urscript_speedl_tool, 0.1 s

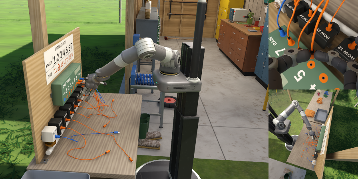R -344 741 1846, -55 58 61, -5 70 -71, 6, tips 0 -17 159, 30 95 176, 0 12 161, -30 95 176. Base. Camera 1005, 1 38 93, 100 -3 0

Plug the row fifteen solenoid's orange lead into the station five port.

speedl(in_tool([-0.075, 0.003, 0.024, 0.00, 0.00, 0.00]), a=5)
rq_move(255)
set_thumb([0.000, 0.000, 0.000])
set_index([0.000, 0.000, 0.000])
set_middle([0.000, 0.000, 0.000])
set_ring([0.000, 0.000, 0.000])
set_base([0.000, 0.000, 0.00])
